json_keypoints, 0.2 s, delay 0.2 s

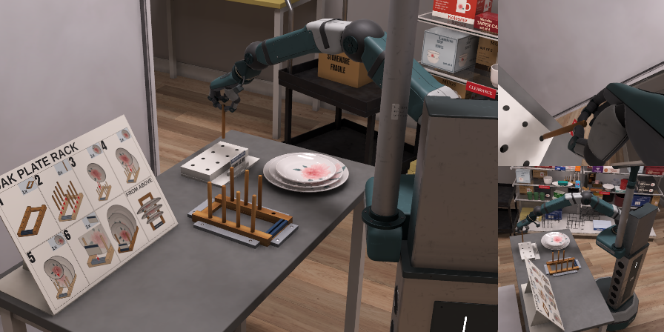R 545 592 147, 20 0 -98, 47 88 10, 0, tips 18 35 106, 19 55 107, 6 44 69. Base. Camera -1357 308 939, 89 10 -45, 11 -99 0
{"arm": {"points": [521.2, 591.8, 264.3, 540.0, 583.2, 145.7, 549.4, 600.7, 147.6], "thumb": [17.8, 34.9, 105.7], "index": [19.1, 55.2, 107.4], "middle": [6.5, 43.6, 69.1]}, "base": [0.0, 0.0, 0.000]}

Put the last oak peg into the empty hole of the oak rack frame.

{"arm": {"points": [419.5, 540.0, 283.4, 438.6, 532.5, 164.8, 446.8, 550.7, 166.6], "thumb": [18.7, 40.8, 103.6], "index": [19.9, 50.5, 105.3], "middle": [6.5, 43.6, 65.6]}}
